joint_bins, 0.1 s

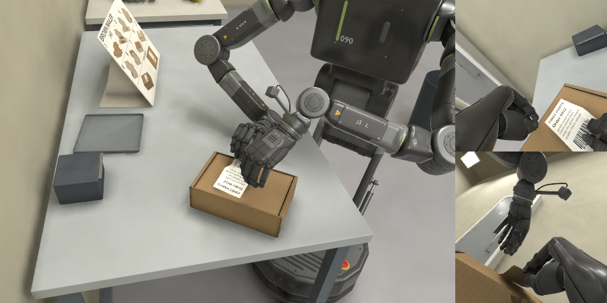R joints 36 44 -97 108 -79 -81 119, 427 -128 914, 93 14 -34, 34 5 94, 0, tips 15 40 124, 21 50 125, 4 52 124, -12 46 121, -28 49 110. L joints 58 14 -70 97 22 -73 60, 504 -71 945, 14 -13 -98, -94 29 -17, 0, tips 15 -43 124, 21 -54 125, 4 -51 125, -12 -51 122, -28 -53 109. Torso joints 349. Base. Camera 1062 210 1551, -64 -40 -65, -56 83 4

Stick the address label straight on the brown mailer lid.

128 129 127 128 127 130 132 0 128 128 128 128 128 128 128 128 128 128 128 128 128 128 128 128 128 128 128 128 128 128 0 128 128 128 128 128 128 128 128 128 128 128 128 128 128 128 128 128 128 128
